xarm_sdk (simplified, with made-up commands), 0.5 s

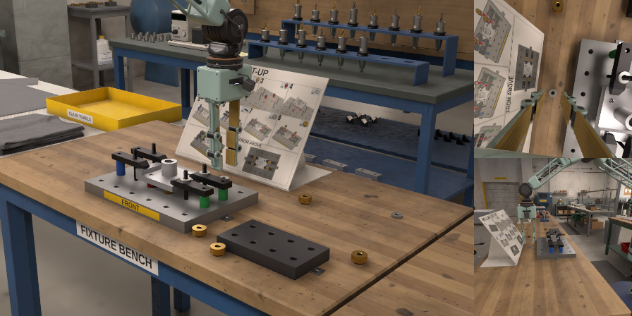R 1015 14 910, 0 0 -100, -100 0 0, 43. Camera -124 -1056 1436, 70 63 -32, 67 -74 1
arm.set_servo_cartesian([1015.2, 14.1, 910.4, 179.9, 0.0, -90.2])
arm.set_gripper_position(206)

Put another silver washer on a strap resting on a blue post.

arm.set_servo_cartesian([1015.7, 13.8, 883.6, 180.0, 0.0, -90.2])
